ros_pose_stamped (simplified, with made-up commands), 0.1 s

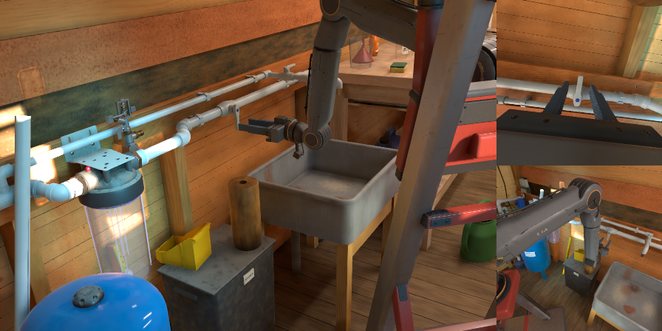R 680 422 868, 70 72 0, -72 70 0, 50. Camera -871 644 1372, 91 -13 -39, -16 -98 -6
pose: {position: {x: 0.6801, y: 0.4221, z: 0.8681}, orientation: {x: -0.273, y: 0.653, z: 0.276, w: 0.651}}
gripper: {position: 0.0500}

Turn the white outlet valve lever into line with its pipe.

pose: {position: {x: 0.6959, y: 0.4405, z: 0.8652}, orientation: {x: -0.273, y: 0.655, z: 0.274, w: 0.649}}
gripper: {position: 0.0470}
